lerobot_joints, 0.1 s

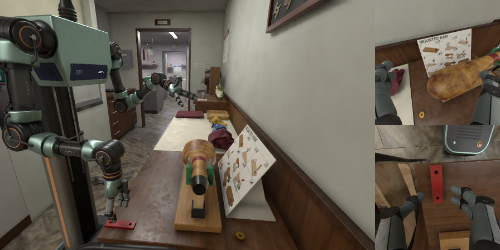R joints -6 8 96 9 -89 -95, 381 -275 68, 0 2 -100, -11 99 2, 51, tips 0 -35 145, 12 34 146, -12 34 147. L joints -3 12 132 18 -68 83, 546 220 389, 84 -19 -51, -26 -96 -7, 126, tips 0 90 136, 12 -89 137, -12 -89 137. Torso joints 865. Base. Camera 722 -727 556, -19 94 -30, 98 20 1
{"right_j1.pos": -6.5, "right_j2.pos": 7.8, "right_j3.pos": 96.0, "right_j4.pos": 9.2, "right_j5.pos": -89.3, "right_j6.pos": -95.4, "right_grip.pos": 41, "right_thumb_x.pos": 0.0, "right_thumb_y.pos": -34.6, "right_thumb_z.pos": 145.1, "right_index_x.pos": 11.5, "right_index_y.pos": 33.7, "right_index_z.pos": 146.4, "right_middle_x.pos": -11.5, "right_middle_y.pos": 33.7, "right_middle_z.pos": 146.5, "left_j1.pos": -3.0, "left_j2.pos": 11.8, "left_j3.pos": 131.7, "left_j4.pos": 17.7, "left_j5.pos": -68.3, "left_j6.pos": 83.1, "left_grip.pos": 100, "left_thumb_x.pos": 0.0, "left_thumb_y.pos": 89.8, "left_thumb_z.pos": 136.1, "left_index_x.pos": 11.5, "left_index_y.pos": -88.6, "left_index_z.pos": 136.7, "left_middle_x.pos": -11.5, "left_middle_y.pos": -89.0, "left_middle_z.pos": 137.0, "t1.pos": 864.8, "forward.pos": 0.0, "left.pos": 0.0, "turn_left.pos": 0.0}

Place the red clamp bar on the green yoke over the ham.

{"right_j1.pos": -5.8, "right_j2.pos": 7.1, "right_j3.pos": 91.1, "right_j4.pos": 8.6, "right_j5.pos": -85.2, "right_j6.pos": -96.1, "right_grip.pos": 35, "right_thumb_x.pos": 0.0, "right_thumb_y.pos": -30.6, "right_thumb_z.pos": 145.1, "right_index_x.pos": 11.5, "right_index_y.pos": 29.2, "right_index_z.pos": 146.4, "right_middle_x.pos": -11.5, "right_middle_y.pos": 29.2, "right_middle_z.pos": 146.5, "left_j1.pos": -3.0, "left_j2.pos": 11.8, "left_j3.pos": 131.7, "left_j4.pos": 17.7, "left_j5.pos": -68.3, "left_j6.pos": 83.0, "left_grip.pos": 100, "left_thumb_x.pos": 0.0, "left_thumb_y.pos": 89.7, "left_thumb_z.pos": 136.2, "left_index_x.pos": 11.5, "left_index_y.pos": -89.5, "left_index_z.pos": 136.2, "left_middle_x.pos": -11.5, "left_middle_y.pos": -89.0, "left_middle_z.pos": 137.0, "t1.pos": 864.8, "forward.pos": 0.0, "left.pos": 0.0, "turn_left.pos": 0.0}
